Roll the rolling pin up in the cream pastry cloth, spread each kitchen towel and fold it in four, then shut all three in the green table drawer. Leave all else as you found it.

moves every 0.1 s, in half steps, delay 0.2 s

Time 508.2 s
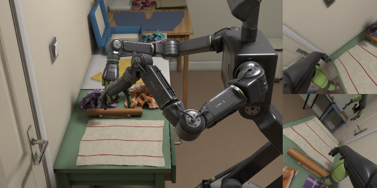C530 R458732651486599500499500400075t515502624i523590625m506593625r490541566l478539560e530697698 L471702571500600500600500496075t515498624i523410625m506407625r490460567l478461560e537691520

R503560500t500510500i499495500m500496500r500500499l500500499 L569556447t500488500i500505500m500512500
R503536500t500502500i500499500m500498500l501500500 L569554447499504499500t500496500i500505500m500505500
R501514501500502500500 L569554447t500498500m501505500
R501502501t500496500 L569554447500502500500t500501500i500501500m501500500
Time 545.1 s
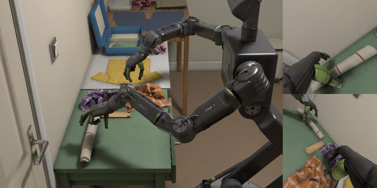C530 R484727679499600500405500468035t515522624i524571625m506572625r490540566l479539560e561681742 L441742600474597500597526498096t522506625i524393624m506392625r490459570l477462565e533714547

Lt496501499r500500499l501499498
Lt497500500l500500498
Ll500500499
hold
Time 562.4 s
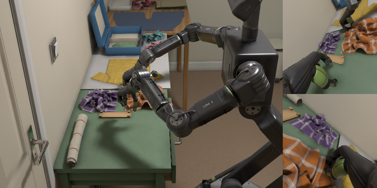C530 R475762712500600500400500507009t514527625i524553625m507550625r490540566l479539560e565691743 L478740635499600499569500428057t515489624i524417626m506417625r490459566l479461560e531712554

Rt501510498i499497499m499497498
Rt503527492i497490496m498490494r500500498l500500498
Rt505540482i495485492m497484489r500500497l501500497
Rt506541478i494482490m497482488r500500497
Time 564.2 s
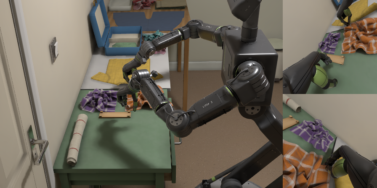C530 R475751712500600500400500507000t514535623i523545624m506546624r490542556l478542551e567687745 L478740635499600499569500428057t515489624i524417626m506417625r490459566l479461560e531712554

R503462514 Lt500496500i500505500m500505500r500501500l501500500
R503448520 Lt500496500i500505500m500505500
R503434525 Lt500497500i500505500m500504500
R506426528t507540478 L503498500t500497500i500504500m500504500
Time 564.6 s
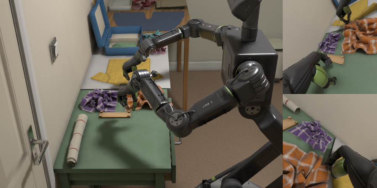C530 R475747714501600500400500507000t514535623i523545624m506546625r490543556l478542551e568685746 L478740635499600499569500428045t515482624i524423625m506423625r490460566l479461559e531712554

R505422524499500501500 L503500506t500499500i500502500m500501500r500499500
R505420518 L503502514t501491499i499505499m500504499r500499498l500500498
R505420513500498500500e504472504 L502506530t500497500i500502500m500501500r499500500l499500500
R506422506 L502510541t500491498i500505499m500505499r500500498l500500499
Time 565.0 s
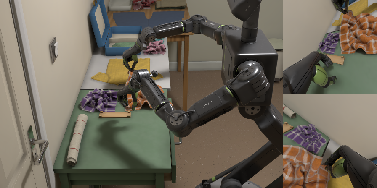C530 R476732720500600500400500507000t514535623i523545624m506546625r490543556l478542551e572681748 L478740636499600499569500428037t515480624i524428625m506428625r490460566l479461560e531712554

R504422501500498500500 L504514554t499503501i501498501m500499501r500500501l500500501
R506422497500496500500 L503516558i500498500
R506422497 L503514555503500500500m500498501
R506422497500498500500 L504512548i500499500
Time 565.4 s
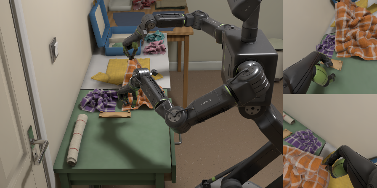C530 R476715722500600500400500506000t514535623i523545624m506546625r490543556l478542551e572676748 L478742645500600499569500428027t515473623i524431625m506431624r490460565l479461559e530712562

R504430496500496500500 L504508534
R504442496 L503502520e496490518
R503460497 L502500507e497492509
R503474497
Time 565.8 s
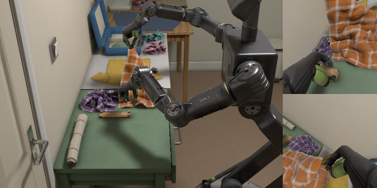C530 R477699722500600500400500503000t514535623i523545624m506546625r490543556l478542551e571672747 L478745656500600500569500428034t515477625i524429625m506429625r490460566l479461560e530712571

R503486497
hold
R503498500
hold
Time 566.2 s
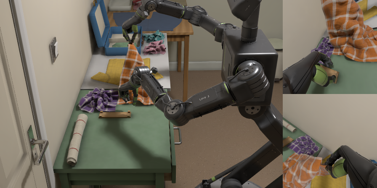C530 R477693722500600500400500503000t514535623i523545624m506546625r490543556l478542551e569670747 L478746657500600500569500428034t515478625i524429625m506429625r490460566l479461560e530711572

hold
hold
hold
hold
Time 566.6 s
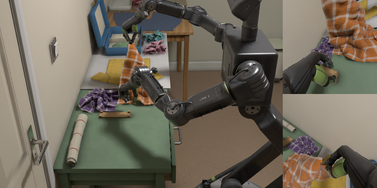C530 R477693722500600500400500503000t514535623i523545624m506546625r490543556l478542551e569670747 L478746657500600500569500428034t515478625i524429625m506429625r490460566l479461560e530711572

hold
hold
hold
hold
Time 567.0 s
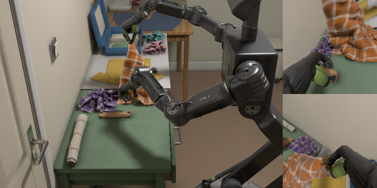C530 R477693722500600500400500503000t514535623i523545624m506546625r490543556l478542551e569670747 L478746657500600500569500428034t515478625i524429625m506429625r490460566l479461560e530711572

hold
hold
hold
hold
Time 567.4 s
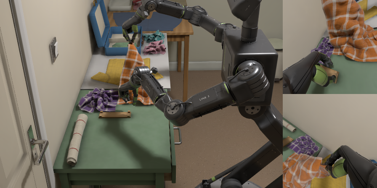C530 R477693722500600500400500503000t514535623i523545624m506546625r490543556l478542551e569670747 L478746657500600500569500428034t515478625i524429625m506429625r490460566l479461560e530711572

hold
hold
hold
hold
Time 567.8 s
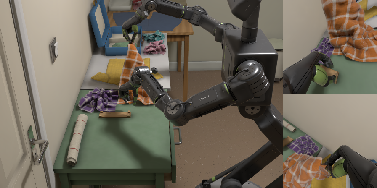C530 R477693722500600500400500503000t514535623i523545624m506546625r490543556l478542551e570670747 L478746657500600500569500428034t515478625i524429625m506429625r490460566l479461560e530711572

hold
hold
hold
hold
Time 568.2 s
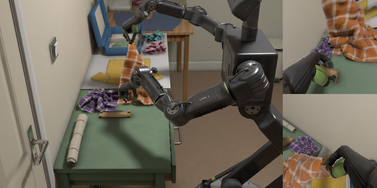C530 R477693722500600500400500503000t514535623i523545624m506546625r490543556l478542551e569670747 L478746657500600500569500428034t515478625i524429625m506429625r490460566l479461560e530711572

L500498503503496500500t500498500i500502500m500502500
L496498510504492498500t501494499m500502499
L492500520511484497500t500498500m500501500e498496520
L487502529515476495500e496490518
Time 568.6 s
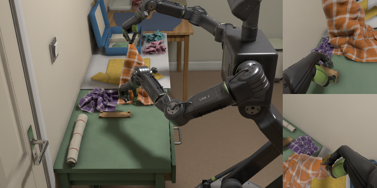C530 R477693722500600500400500503000t514535623i523545624m506546625r490543556l478542551e569670747 L478746657500600501570501429033t515477625i524429625m506429625r490460566l479461560e530712572

L485504533517470497500t500502500e495486523
L484502534518468498500e498486526
L484504534520470497500e501490528
L484504534518470495500e501488534
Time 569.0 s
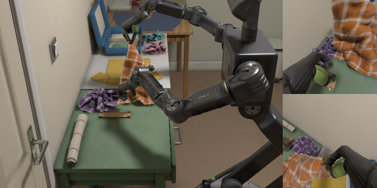C530 R477693722500600500400500503000t514535623i523545624m506546625r490543556l478542551e569671747 L475747664502599511581505442030t515475625i524430625m506430625r490460566l479461560e529710576

L484504534518468495500e501486537
L485504536520470497500e502486538
L488510533517474497500e505488538
L488516530513478498500e507486542
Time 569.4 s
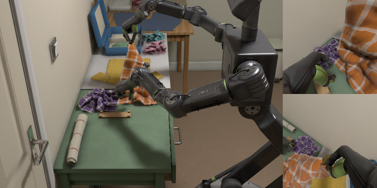C530 R477693722500600500400500503000t514535623i523545624m506546625r490543556l478542551e569670747 L471748672502597525593508463031t515476624i524430625m506430625r490460566l479461560e530707582

L489524526507486498500e508484544
L492528520504494498500e509486539
L496524513e509492531
L499514507e508494524
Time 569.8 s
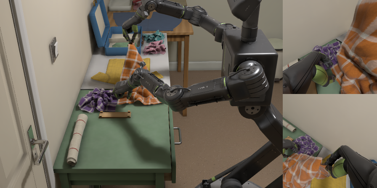C530 R477693722500600500400500503000t514535623i523545624m506546625r490543556l478542551e569670747 L468752680499594534597508479031t515476624i524430625m506430625r490460566l479461560e531704591

Le505496515
hold
L503498497
hold
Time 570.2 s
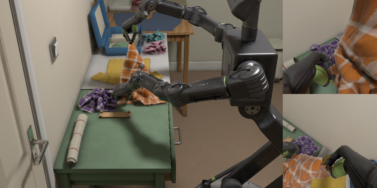C530 R477693722500600500400500503000t514535623i523545624m506546625r490543556l478542551e569670747 L467756683499594535598508480031t515476624i524430625m506430625r490460566l479461560e532703595

hold
L503500497
L501508501
L502518504
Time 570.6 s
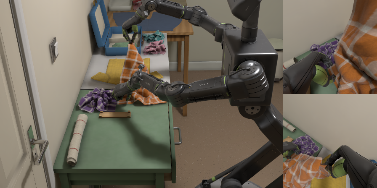C530 R477693722500600500400500503000t514535623i523545624m506546625r490543556l478542551e569670747 L467757682499594535598508480031t515476624i524430625m506430625r490460566l479461560e532703595

L502518504
L501514501
L503508500
L504508498
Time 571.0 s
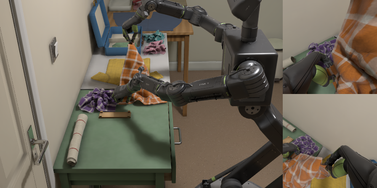C530 R477693722500600500400500503000t514535623i523545624m506546625r490543556l478542551e569670747 L466760684499594535598508480031t515476624i524430625m506430625r490460566l479461560e534704598

L504506498
L503506497m500501500
hold
hold
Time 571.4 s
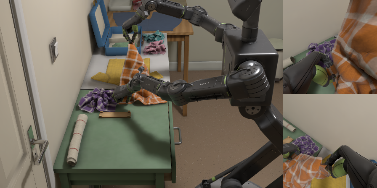C530 R477693722500600500400500503000t514535623i523545624m506546625r490543556l478542551e569670747 L467760684500594535598508480029t515475624i524430625m506430625r490460566l479461560e534704599

hold
Lt499502501
Lt500497501i500505500m500505500
hold
Lt500495500i500505500m500505500
Lt500494500i500505500m500505500
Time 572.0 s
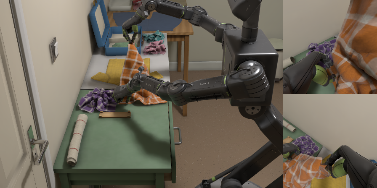C530 R477693722500600500400500503000t514535623i523545624m506546625r490543556l478542551e569670747 L467760684500594535598508480026t515474625i524433625m506433625r490460566l479461560e534704599

Li500505500m500505500
Lt499495500i500506500m500505500
Lt499495500i500506500m500505500
Lt499495500i500506500m500505500
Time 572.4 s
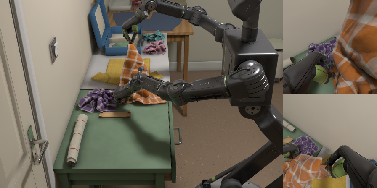C530 R477693722500600500400500503000t514535623i523545624m506546625r490543556l478542551e569670747 L466760684499594535598508480015t516468625i524440626m506438625r490460566l479461560e534704599

Lt499494500i500506500m500505500
Lt499494500i500506500m500506500
Lt500494500i500507499
Lt500492499i499506498m499506500
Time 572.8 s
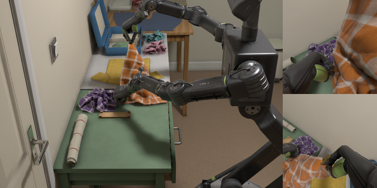C530 R477693722500600500400500503000t514535623i523545624m506546625r490543556l478542551e569670747 L466760684499594535598509480003t515463625i524446626m507442626r490460566l479461560e534704599

Lm499506499
Lt500496499m499507499
Lt501497499m500507499
Li499504499m500507499
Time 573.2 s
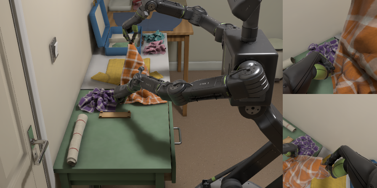C530 R477693722500600500400500503000t514535623i523545624m506546625r490543556l478542551e569670747 L466760684498594535597509480000t514460626i525449626m507445626r490460566l479461560e534704599

Lm500508499
Lt502482493i497507497m498509495r500500499l500500499
Lt504465484i495514493m497516490r500500497l500500497
Lt507452473i493521489m497522485l501500497
L507502496r500500497
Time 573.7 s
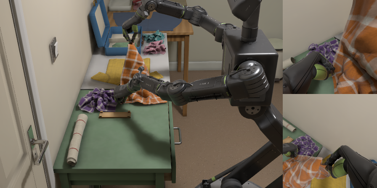C530 R477693722500600500400500503000t514535623i523545624m506546625r490543556l478542551e569670747 L466760684498594535597509480000t514460625i524451625m507448626r490460566l478461559e534704599

L506492494i495524488r500500497l501499498
L504474496t507459474i494520489r500500497l501499498e488484489
L503454497t506464478i495516491m498521487r500500497l500500498e483472486
L503448497t504471485i496512494m499518490r500500497l500500498e486474489
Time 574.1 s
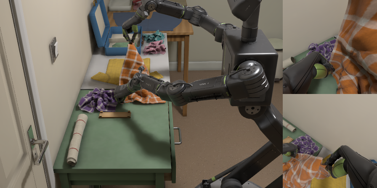C530 R477694722500600500400500503000t514535623i523545624m506546625r490543556l478542551e569670747 L467759684499594535598508480000t515452624i523454624m506448626r490460562l479460556e534704598

L503456497t503480490i497509496m499514492l500500498e491480495
L504468498t503484493i498507497m500512494r500499497l500499498
L503482497l500499498
Lm497513493
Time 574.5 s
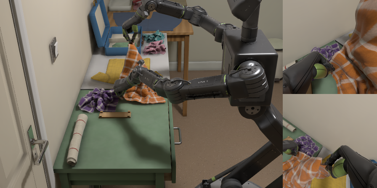C530 R477693722500600500400500503000t514535623i523545624m506546625r490543556l478542551e569670747 L467750684499594535598508480000t516451623i525452625m508447627r490460558l479460553e530699595

Li496509496r499499499l500499499
hold
R503496497 Lr499498499
hold
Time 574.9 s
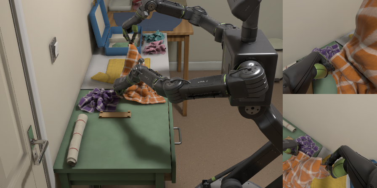C530 R477693722500600500400500503000t514535623i523545624m506546625r490543556l478542551e569670747 L467749684499594535598508480000t515451623i524453625m505447626r490459556l478459551e530698595

hold
hold
hold
hold
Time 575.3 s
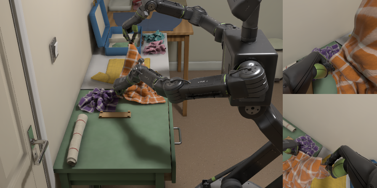C530 R477693722500600500400500503000t514535623i523545624m506546625r490543556l478542551e569670747 L467749684499594535598508480000t514451623i524453625m505447626r490457556l478458551e530698595

hold
R503496497 L506490494
R504494498500498500500 L510482490
R507490498 L514472483
R510488498 L519460477499498501500
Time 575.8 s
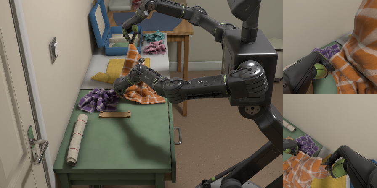C530 R477693722500600500400500503000t514535623i523545624m506546625r490543556l478542551e569670747 L467748683499594535598508480000t514451623i524453625m505447626r490457556l478458551e530698594

R513486498 L526446470497498500500t503482492i496509496m500514493e478466457
R516486498 L530438462e473452450
R518484498501498499500 L533432454496500499500t504478489i496511495m502515492
R521482495 L538428448494498497500t506474486i496514493m504516491
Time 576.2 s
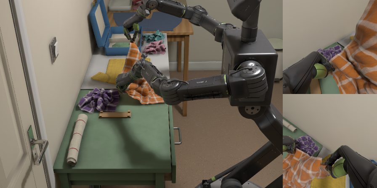C530 R479691722500600500400500502000t514535623i523545624m506546625r490543556l478542551e570670747 L472739678498594534598509481000t513451623i523453625m502448626r490457556l478458551e526695586

R522480494 L538424445494498497500t507470484i497516492m503518490
R524482492500498500500 L537424441494498497500t507467481i496518491m502520488
R525482491 L537426438494498497500t506464477i493517491m500523485e492456451
R527480489500498500500 L535428437494498497500t506464477e495454451
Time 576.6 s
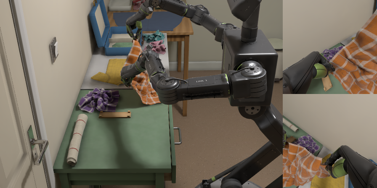C530 R483688722500600500400500501000t514535623i523545624m506546625r490543556l478542551e572669748 L479723667499595530598507482000t515450623i524454624m505447627r490457556l478458551e522686573

R528482482500498500500e513492504 L535432434496498496500e499460449
R529484478501496499500 L535434431496498496500e502462446
R529484472 L535436428494498494500
R530486465500498497500 L535442426494498494500
